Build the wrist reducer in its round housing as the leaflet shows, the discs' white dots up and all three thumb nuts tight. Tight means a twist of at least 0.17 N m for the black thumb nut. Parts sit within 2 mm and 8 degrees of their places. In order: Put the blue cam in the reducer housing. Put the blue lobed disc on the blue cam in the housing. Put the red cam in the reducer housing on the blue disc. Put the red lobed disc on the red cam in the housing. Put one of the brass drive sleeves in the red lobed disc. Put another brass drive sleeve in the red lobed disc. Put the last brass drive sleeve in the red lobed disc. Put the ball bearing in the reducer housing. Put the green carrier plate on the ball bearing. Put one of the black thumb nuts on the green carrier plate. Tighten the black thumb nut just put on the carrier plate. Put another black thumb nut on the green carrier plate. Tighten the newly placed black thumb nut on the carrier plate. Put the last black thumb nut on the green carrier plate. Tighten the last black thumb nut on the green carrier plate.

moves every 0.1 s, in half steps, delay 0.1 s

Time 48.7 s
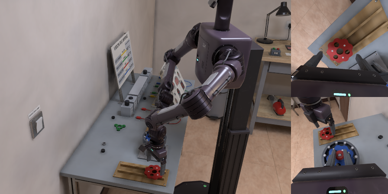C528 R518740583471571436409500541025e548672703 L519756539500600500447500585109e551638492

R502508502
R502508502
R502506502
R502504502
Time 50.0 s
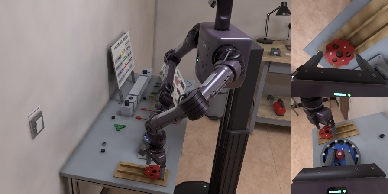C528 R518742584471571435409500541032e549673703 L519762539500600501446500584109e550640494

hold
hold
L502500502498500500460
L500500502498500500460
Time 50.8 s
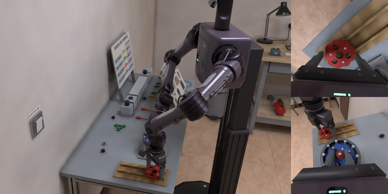C528 R518742584471571435409500541032e549673703 L519763539500600500446500584101e550641495

L502498502500500500490
L502498502500500500490
L502498502500500500490
hold
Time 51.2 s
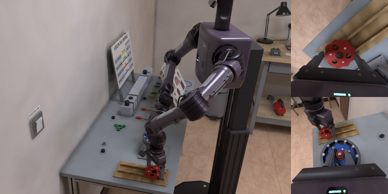C528 R518742584471571435409500541032e549673703 L519763539500600500446500584101e550641495

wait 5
R500500502
hold
hold
R500492502 L500492502
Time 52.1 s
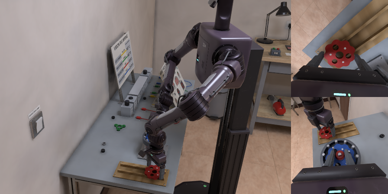C528 R518742583471571435409500541032e549673703 L519763539500600500446500584101e550641495

R500482502 L500482502
R500464502 L501462504500498502500
R500446502500502502497 L501444508500494502500
R500432512502506502500 L502428520500488500500
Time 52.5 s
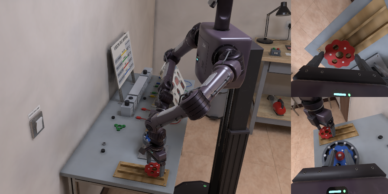C528 R518737584471571436409500541031e548671704 L519758539500600501445499584101e551639493

R501428526502510500500 L502418534498480498500
R503438548502516500500 L502418553498474498500e481476508
R501454571502522500500 L500422567500470500500e471478518
R501476591504528497500 L502430575500466500500e463486529
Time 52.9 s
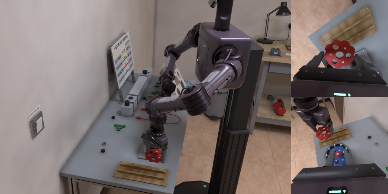C528 R518722594464572441414499552028e551664714 L519739550500600501430499571101e549632493

R501494604504530497500 L501440581500464500500e456494539
R502514607504530497500 L501454583500464500500e451502552
R502528609504530497500 L501466583500464500500e450502556
R502540607504530497500 L501478581500464500500e447496567
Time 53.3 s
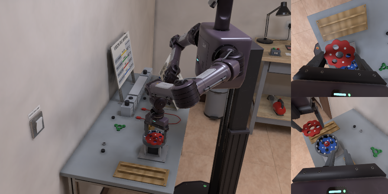C528 R518723614455575451427500568028e558654724 L519729566500600500415500553101e541631500

R501548602502528498500 L500488577500466500500e452496568
R502558597502528498500 L501504569500468500500e463510562
R503566591504526497500 L502520555500472500500e475522551
R502572577504524497500 L502530534502480500500e487524537
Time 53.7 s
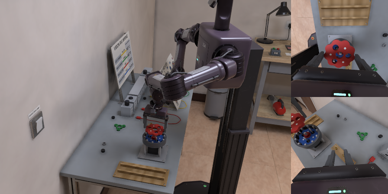C528 R518735637447576463443500582028e566645730 L519728582500600500404500529101e531632514

R503574560502520500500 L503534516502490500500
R503568538502514500500 L503528506
R504558522502508500500 L502518500
R503540507 L502508498500500502500
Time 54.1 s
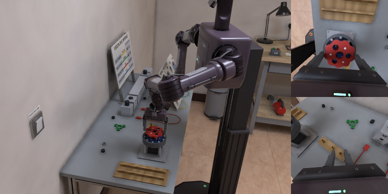C528 R518752649444578471454500589028e568650728 L519735586500600500403500523101e530637519

R502522502
R502508500
hold
hold
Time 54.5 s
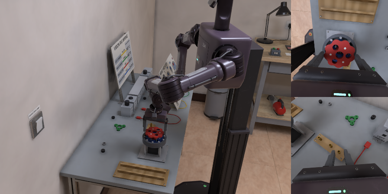C528 R518755650444578472455500589028e568652728 L519736586500600500403500523101e530637519

hold
hold
R502498498
R501498496
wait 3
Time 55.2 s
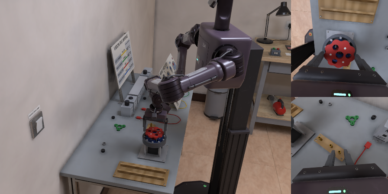C528 R518755649444578472455500589028e568652727 L519736586500600500403500523101e530637519

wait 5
L504498497500498500500
L504500497
L502502498502498500500
L502506498
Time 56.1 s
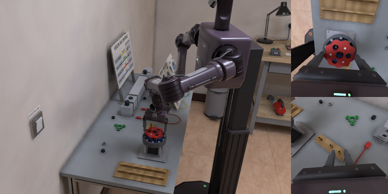C528 R518755649444578472455500589028e568652727 L519736586500600500402500522101e530637519

L502508498
L504508499
L504508499
L502508500
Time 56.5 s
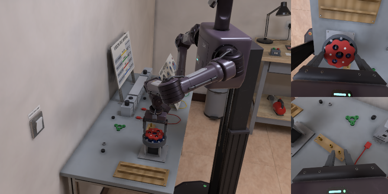C528 R518755649444578472455500589028e568652727 L519738586500600501402500521101e530639519

L502508498
L504508497
L504508497
L502508498
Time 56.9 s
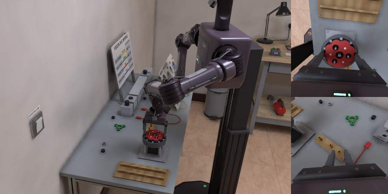C528 R518755649444578472455500589028e568652727 L519740586500600501402500521101e531640519

L502508500
L502508500
L502506500
hold
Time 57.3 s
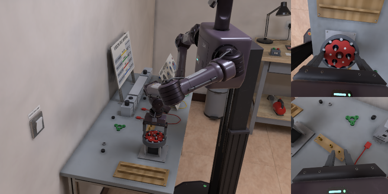C528 R518755649444578472455500589028e568652727 L519742586500600501402500521101e531641520

hold
R497502494 L502498498500500500510
R490508490500500498500 L502500498500500500508
R488520490
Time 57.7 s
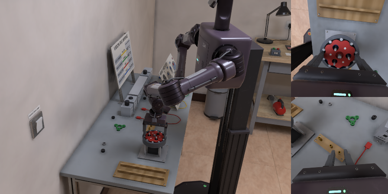C528 R517756648444578472455500589028e567653727 L519743586500600501402500521101e531641520

R490528492
R495526495
R499516496
R504508499
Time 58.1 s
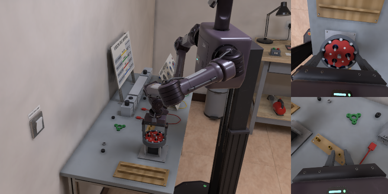C528 R515761647444578472455500589028e566657725 L519743586500600501402500521109e531641520

hold
hold
R502498498500500500472
hold
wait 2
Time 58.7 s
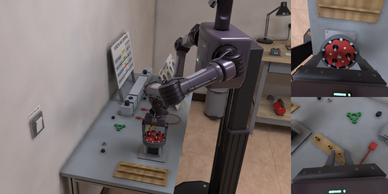C528 R515762647444578471455500589028e566658724 L519743586500600501402500521109e531641520

hold
hold
hold
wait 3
R502492500 L504492497
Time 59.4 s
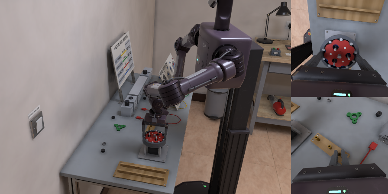C528 R515762647444578471455500589011e566658724 L519743586500600501402500521109e531641520

R502482498 L504484497
R501464496 L502472500
R503448493500498500500 L501462496500502500500
R506436477500492500500 L505458483500508500500
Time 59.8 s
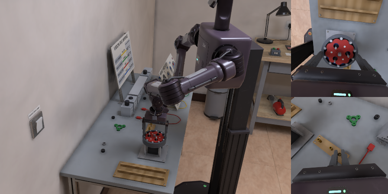C528 R515755647445578471454500589011e566653727 L519737586500600501402500522109e530638519

R508428456500486502500 L510458468500514500500
R510428435500482502500 L514460446500522500500
R513434420500480500500 L519466429500528500500e531460435
R514442410500478500500 L523472414500532500500
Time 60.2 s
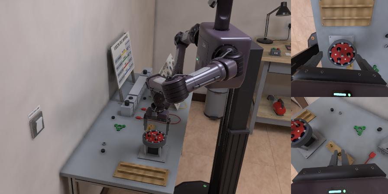C528 R517742636448578465445500583011e566650728 L521729577500600501406500534109e533634511

R514448404500476500500 L525476406500532500500
R516454401500476500500 L526482401500532500500
R518462399500476500500 L526488401500532500500
R516470401500476500500e458548451 L526492401500532498500
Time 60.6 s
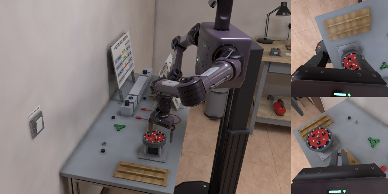C528 R520730612456578456429500571011e559659721 L527725554500600501419499559109e551625490

R516476403500476500500 L524494402500534500500
R515486416500478500500 L525500404500534500500e588480451
R513496430500480500500 L525504406498532500500
R510510453498486500500 L524506414498530500500
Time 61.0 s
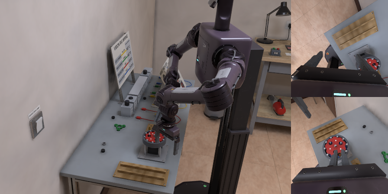C528 R522727593464578449418499558011e551668710 L532725532500600501436499577109e571622479

R507518474498492500500 L522512425500528500500
R504518491 L516516442500524500500
R502512500 L511518461498518500500
R500506502 L506516480498510500500
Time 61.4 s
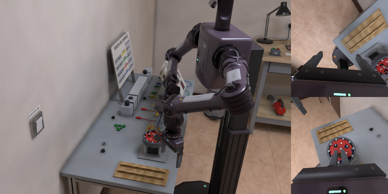C528 R523730589465578448416499555011e550671707 L535727519500600501450499587109e582622476

L503512493
L502506498
hold
L502498502500500500500
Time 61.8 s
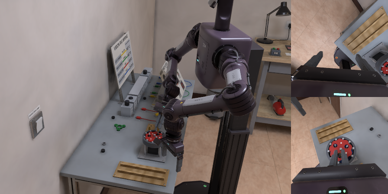C528 R523731589465578447416500555011e550671707 L535730517500600501453500588109e584623476

hold
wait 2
R501500504 L501498504
R501500506 L501498506
R503500506
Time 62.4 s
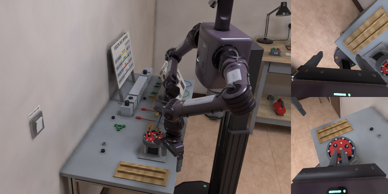C528 R523731589465578447416500555011e550671707 L535730517501600501453500588109e584623476

hold
hold
hold
hold
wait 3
